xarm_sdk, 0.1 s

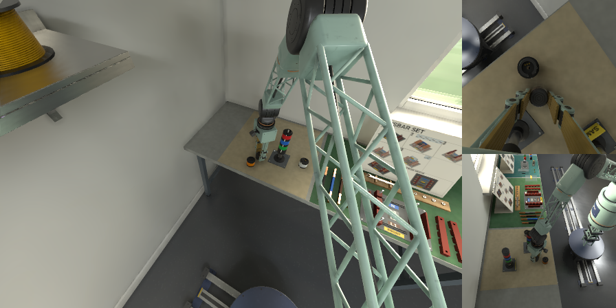R 750 433 30, 0 0 -100, 71 71 0, 48. Camera 47 247 873, 56 31 -77, 48 -87 0
arm.set_servo_cartesian([750.3, 432.6, 29.8, -179.9, 0.2, 134.8])
arm.set_gripper_position(234)

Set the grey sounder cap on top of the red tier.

arm.set_servo_cartesian([749.9, 431.3, 45.8, -179.9, 0.2, 136.3])
arm.set_gripper_position(193)
